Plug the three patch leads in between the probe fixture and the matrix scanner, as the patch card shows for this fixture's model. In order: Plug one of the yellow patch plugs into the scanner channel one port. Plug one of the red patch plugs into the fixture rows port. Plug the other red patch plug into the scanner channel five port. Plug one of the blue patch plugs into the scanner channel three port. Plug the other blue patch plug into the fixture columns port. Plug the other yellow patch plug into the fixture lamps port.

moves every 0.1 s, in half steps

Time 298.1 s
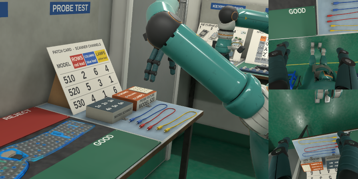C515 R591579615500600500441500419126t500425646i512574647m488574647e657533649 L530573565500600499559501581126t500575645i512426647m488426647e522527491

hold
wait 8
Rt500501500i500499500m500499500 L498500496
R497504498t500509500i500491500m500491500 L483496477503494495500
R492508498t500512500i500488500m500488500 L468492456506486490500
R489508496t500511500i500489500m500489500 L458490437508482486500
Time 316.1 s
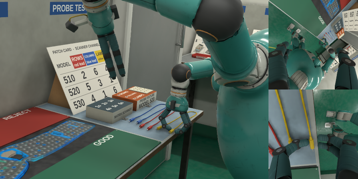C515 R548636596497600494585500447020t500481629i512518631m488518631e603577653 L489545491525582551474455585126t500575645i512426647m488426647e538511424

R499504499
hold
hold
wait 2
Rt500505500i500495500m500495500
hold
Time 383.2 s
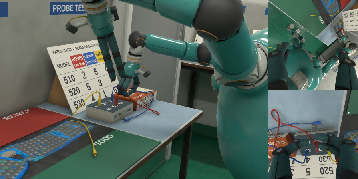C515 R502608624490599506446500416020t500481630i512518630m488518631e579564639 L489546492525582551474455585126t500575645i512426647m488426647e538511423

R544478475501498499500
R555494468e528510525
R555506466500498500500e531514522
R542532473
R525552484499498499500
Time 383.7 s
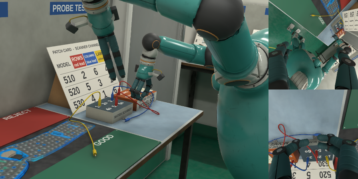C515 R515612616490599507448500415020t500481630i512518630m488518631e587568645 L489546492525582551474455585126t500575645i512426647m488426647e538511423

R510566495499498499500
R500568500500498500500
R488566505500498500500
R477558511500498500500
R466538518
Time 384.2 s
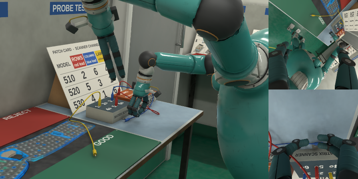C515 R512629618490599506449500414020t500481630i512518630m488518631e588576642 L489546492525582551474455585126t500575645i512426647m488426647e538511423

R459518522501498501500
R464508519
R474510514
R486514506
R495518503
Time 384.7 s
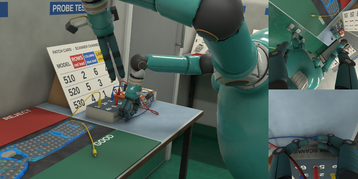C515 R505632622490599507450501414020t500481630i512518630m488518631e583575638 L489546492525582551474455585126t500575645i512426647m488426647e538511423

R500518500
R501514499
R505506497
R512504492
R519504490
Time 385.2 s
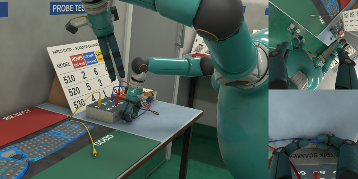C515 R506634620489599507450500413020t500481629i512518630m488518630e584577638 L489546492525582551474455585126t500575645i512426647m488426647e538511423

R523504489t500499500i500501501
R528504487
R528502487
R528502487
R528504487
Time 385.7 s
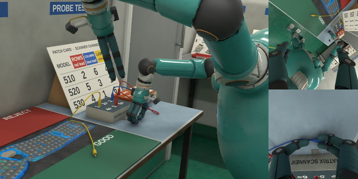C515 R513634617489599507450500413020t500481629i512518631m488518630e589579641 L489546492526582551474455585126t500575645i512426647m488426647e538511423

R528504487
R528504487m500501501
R524504492
R519504493t500499501
Ri500500499
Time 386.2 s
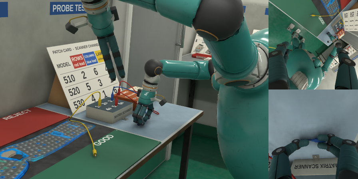C515 R519634614489599507450500413020t500481629i512518631m488518630e592581643 L489546492525582551474455585126t500575645i512426647m488426647e538511423

R504502498
hold
hold
Rm500501501
hold
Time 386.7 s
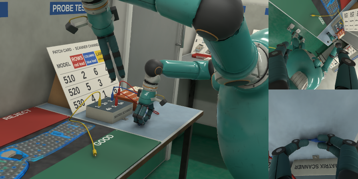C515 R519634614489599507450500413020t500481629i512518630m488518630e593581643 L489546492525582551474455585126t500575645i512426647m488426647e538511423

Ri500500501m500502502
hold
hold
Rm500501501
hold
Rt500500501
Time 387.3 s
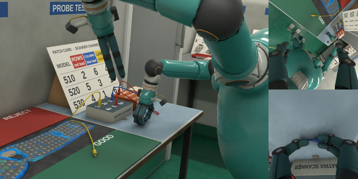C515 R519634614489599507450500413021t500481629i512518631m488518631e593581643 L489546492525582551474455585126t500575645i512426647m488426647e538511423

R500494500500496500500
R500474500500492500500
R500460500500478497500m500501500
R500464500500454497500m500499499
R499476499500438497500t500500499m500499499
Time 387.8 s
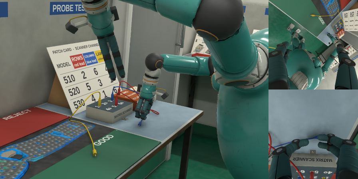C515 R519628614489599505468501405021t500481630i512518631m488519632e592577645 L489546492525582551474455585126t500575645i512426647m488426647e538511423

R497482497500432497500
R496486496500430494500
R495488493501430496500
R492490491500430497500
R492490491500430497500
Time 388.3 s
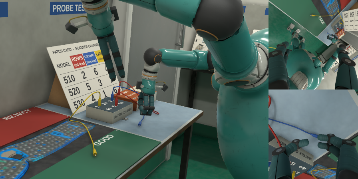C515 R518624612491600499533502406021t500481629i512518631m488518631e590571646 L489546492525582551474455585126t500575645i512426647m488426647e538511423

R492492488498432496500
R492494488498432496500
R491494489500436497500
R491494489501448499500
R494496489501464499500
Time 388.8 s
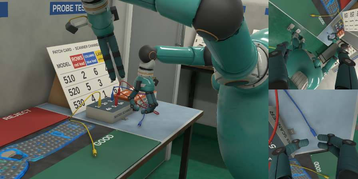C515 R516622609496600495581501441021t500481629i512518631m488518631e586567644 L489546492525582551474455585126t500575645i512426647m488426647e538511423

R495498493501478499500
R497500497500488500500
R499500499
hold
hold
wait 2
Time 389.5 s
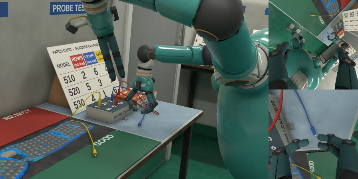C515 R515621608496600495587501450021t500481629i512518631m488518631e584566643 L489546492525582551474455585126t500575645i512426647m488426647e538511423

hold
hold
R503514503499486499500
R505528507499472499500
R505536510499460499500
R502538510500456500500
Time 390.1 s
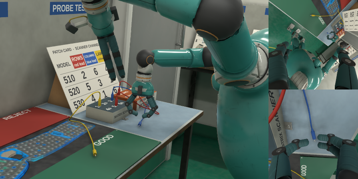C515 R516628610499600494596500472021t500481629i512518631m488518631e585568643 L489546492525582551474455585126t500575645i512426647m488426647e538511423

R503536505500468500500
R503530503500486500500
R501524501500496500500
R500518503
R499512501
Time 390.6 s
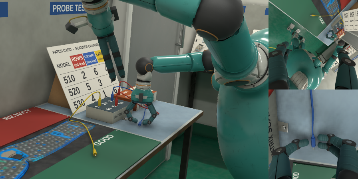C515 R516635610499600494598500482021t500481629i512518631m488518631e586571642 L489546492525582551474455585126t500575645i512426647m488426647e538511423

R500510500500500500500
hold
hold
R500502500
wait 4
Rt500505500i500495500m500495500
hold
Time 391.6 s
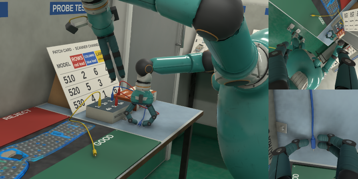C515 R516636610499600494598500482019t500481629i512517630m488517631e586572642 L489546492525582551474455585126t500575645i512426647m488426647e538511423

Ri500495500m500495500
Rt500503500i500495500m500494499
R500500500t500503500i500495500
Rt500503500i500495500m500495500
Rt500499500i500501500m500499500
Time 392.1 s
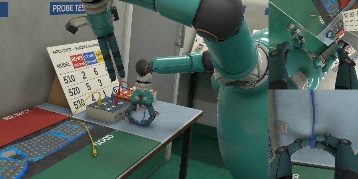C515 R516636610499600494598500482008t500486630i512510631m488511631e586572642 L489546492525582551474455585126t500575645i512426647m488426647e538511423

Rt500502498i500498499m500498499
Rt500506496i500496497m500495497
Rt500508495i500493496m500493496
R500484500499502501500
R500458500497508503500t500508496i500493497m500493496
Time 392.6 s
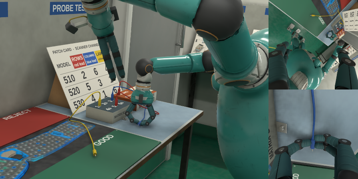C515 R516634610499600494598500482006t500487628i512510630m488510630e586572642 L489546492525582551474455585126t500575645i512426647m488426647e538511423

R499436501491524508500
R501428501482548514500m500493496e536480538
R503430505475562516500t500508496i500493497
R500434508471564514500
R499444510465562509500
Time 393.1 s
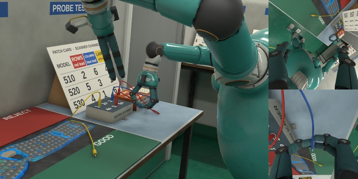C515 R516616611482596480581503441005t500488629i512509630m488510630e595568651 L489546492525582551474455585126t500575645i512426647m488426647e538511423

R497448513461562505500
R495454517457560500500
R493458523456560496500
R492464527456558493500
R492466530454556489500
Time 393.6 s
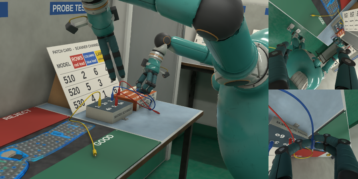C515 R514603616465584459536471411005t500488629i512509630m488510630e606571656 L489546492525582551474455585126t500575645i512426647m488426647e538511423

R492470533451554486500
R489476536452552484500
R488482538452552484500
R488484538451552480500
R490488539449550479500
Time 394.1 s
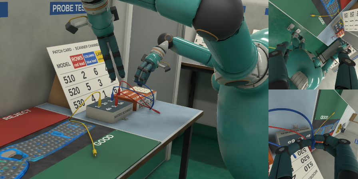C515 R511596626452567444485430430005t500488629i512509630m488510630e612575657 L489546492525582551474455585126t500575645i512426647m488426647e538511423

R488492540451548480500e519512503
R488496540451548480500e520512502
R488496540448548480500e518516498
R488498540447546482500e515520495
R487502542445544481500e514524494
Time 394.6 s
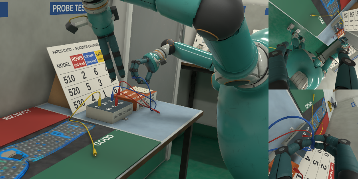C515 R507593637436548440449415486005t500488629i512509630m488510630e617580657 L489546492525582551474455585126t500575645i512426647m488426647e538511423

R487502542444542482500e512522495
R486500543444542482500
R486500543442542484500
R486502546441542485500
R486508546441538488500
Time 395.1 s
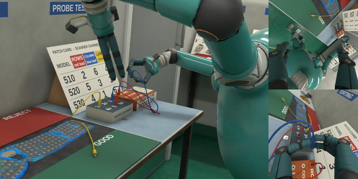C515 R503593650420528447443436552005t500488629i512509630m488510630e620585655 L489546492525582551474455585126t500575645i512426647m488426647e538511423

R484514548439536491500
R486530543436534494500
R487548536435534495500
R492558525445532496500
R496558510459524495500
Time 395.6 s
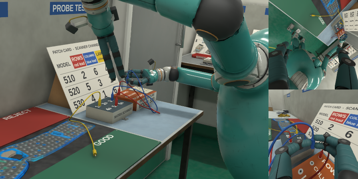C515 R499603661407507465464484592005t500488629i512509630m488510630e620597647 L489546492525582551474455585126t500575645i512426647m488426647e538511423

R499546501476514497500
R500530500490506499500
R500518500
R500510500
hold
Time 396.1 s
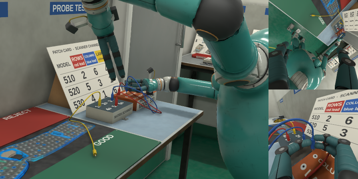C515 R499611662405505470470495595005t500488629i512509630m488510630e620601643 L489546492525582551474455585126t500575645i512426647m488426647e538511423

hold
hold
hold
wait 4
R501502501501500501500t500512493i500490494m500489494
R502506504502500504500t500513492i500489494m500488494
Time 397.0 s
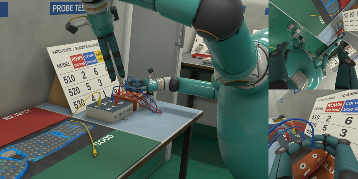C515 R499611662405504470470494595005t500488629i512509630m488509630e620601643 L489546492525582551474455585126t500575645i512426647m488426647e538511423

R503510508502500507500
R505512510503500508500
R503516505
R500516503
R500512500
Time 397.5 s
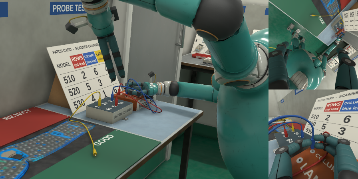C515 R500615664405501470470491595004t500488629i512509631m488509631e618603640 L489546492525582551474455585126t500575645i512426647m488426647e538511423

R500510500
R500508500
hold
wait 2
R503510500
R503514500
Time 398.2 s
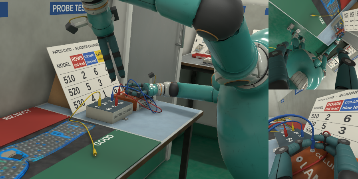C515 R500616664405501470470491595004t500488629i512509631m488509631e617603640 L489546492525582551474455585126t500575645i512426647m488426647e538511423

R503518500
R503518500
R503520500
R503524500
R506526500
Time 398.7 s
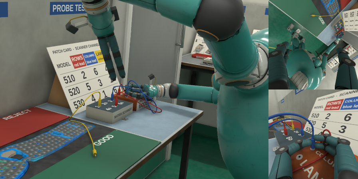C515 R500617663405500470470491595004t500488629i512509631m488509631e616603639 L490546491525582551474455585126t500575645i512426647m488426647e538511423

R506530500
R506534500
R507536498
R508538500
R508542500
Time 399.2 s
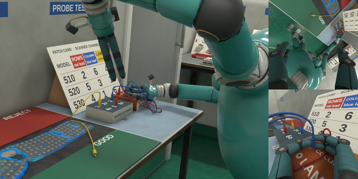C515 R500618663405503470470490595004t500488629i512509631m488509631e616603640 L490546491525582551473455585126t500575645i512426647m488426647e538511423

R497502503500500500500t500513492i500488493m500488493 L497500503
R501502501499500501500
hold
Rm500488493
hold
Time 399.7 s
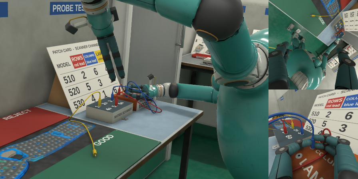C515 R500618664405503470470490595004t500488629i512509631m488509631e617603640 L489546491525582551474455585126t500575645i512426647m488426647e538511423

R501504501
hold
R503504500496502504500t500511493i500491494m500490494
Rt500504497i500498497m500498497 L499502501
Rt500495500i500507499m500507499
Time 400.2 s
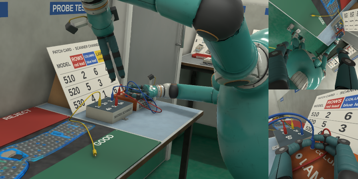C515 R500618664405502470470491595005t500488629i512509631m488509631e617603639 L489546492525582551474455585126t500575645i512426647m488426647e538511423

Rt500493501i500509500m500509500
Rt500492502i500509501m500509501
R503506500t500496501i500505501m500508501
hold
R503506500497500500500
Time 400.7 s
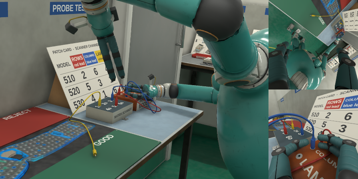C515 R500618664405501470470491595022t500480630i512518631m488519631e617603639 L489546492525582551474455585126t500575645i512426647m488426647e538511423

R509506502
R517504505
R527500508
R535494512m500499500
R535478512
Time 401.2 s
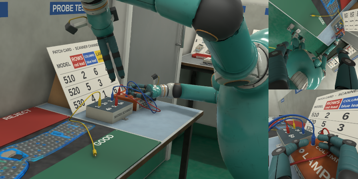C515 R505617665405501470470492595022t500480630i512518631m488521631e622605640 L489546492525582551474455585126t500575645i512426647m488426647e538511423

R530456511
R532432509m500498500
R541412515e560472535
R555406519e569462540
R571412523
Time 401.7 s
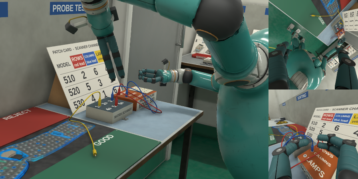C515 R516597669405501470470491595021t500480630i512518631m488518631e637599648 L489546492525582551474455585126t500575645i512426647m488426647e538511423

R569428521
R556444518
R536466511
R514488505500500500500
R501498501
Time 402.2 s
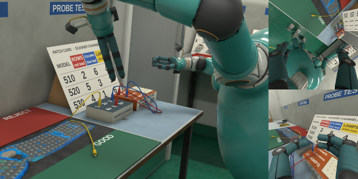C515 R529584673405501470470492595021t500480630i512518631m488518631e649593652 L489546492525582551474455585126t500575645i512426647m488426647e538511423

hold
hold
B500502503
B500508509
B499516518
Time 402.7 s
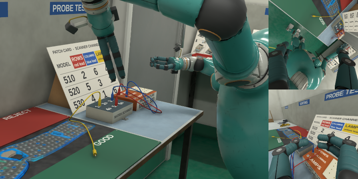C515 R526584670405501468468492594021t500480630i512518631m488518631e647593652 L489546488524582551472455585126t500575645i512426647m488426647e539511421

B498523526
B498528532
B498531535
B497531536
B497528534
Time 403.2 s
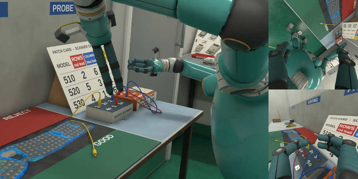C515 R500584643410501456456492590021t500480630i512518631m488518631e624593641 L487547458518582554461455580126t500575645i512426647m488426647e545511400

B498524528
B499518521
B500511513
hold
hold
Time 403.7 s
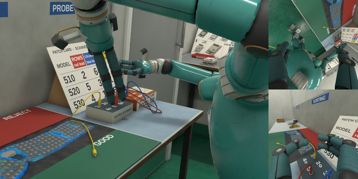C515 R490584631413501451452491587021t500480630i512518631m488518631e612593634 L488547445515582556457455578126t500575645i512426647m488426647e550511388

hold
hold
hold
hold
hold
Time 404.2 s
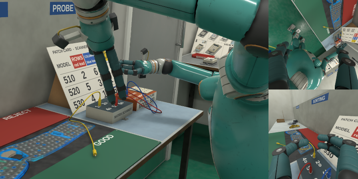C515 R491584631413501452452492587021t500480630i512518631m488518631e612593635 L488547445515582555457455578126t500575645i512426647m488426647e550511388

L501500502
hold
hold
R497502472517498502500
R494506445535494506500
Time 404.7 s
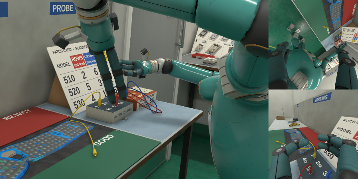C515 R490585627413504451451483585021t500480630i512518631m488518631e612593635 L488547446515582555457455578126t500575645i512426647m488426647e550511388

R492508429552492509500
R490510420566490511500
R491508422571488512500
R493508428570486513500e489454526
R493508433568482511500
